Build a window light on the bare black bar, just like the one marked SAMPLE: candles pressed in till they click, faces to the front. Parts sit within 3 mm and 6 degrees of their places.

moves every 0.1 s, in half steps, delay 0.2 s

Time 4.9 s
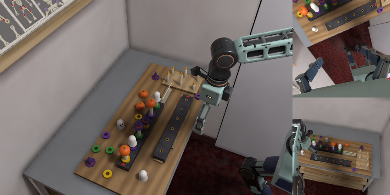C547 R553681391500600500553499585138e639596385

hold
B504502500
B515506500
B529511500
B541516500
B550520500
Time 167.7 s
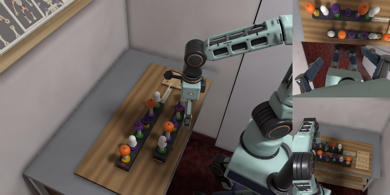C547 R537694408500600500511500599138e619595395

hold
hold
hold
hold
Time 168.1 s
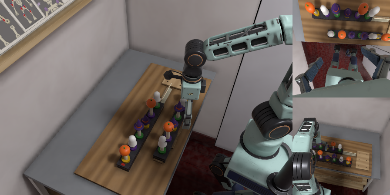C547 R537694408500600500511500599138e619595395

hold
hold
hold
hold
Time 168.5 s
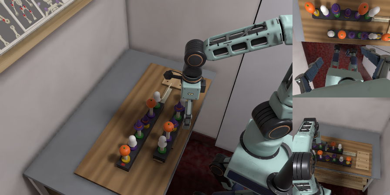C547 R537694408500600500511500599138e619595395

done
